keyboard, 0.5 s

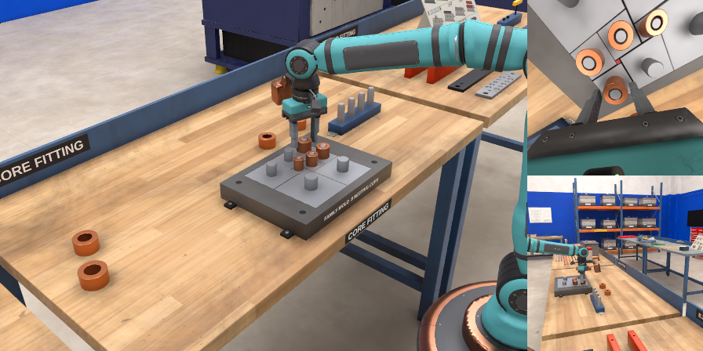R 92 684 1319, 0 100 0, -88 0 -47, 50. Camera 1619, -1 51 86, 100 2 0

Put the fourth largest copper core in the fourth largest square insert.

> a1 r24 w80 q7 z15
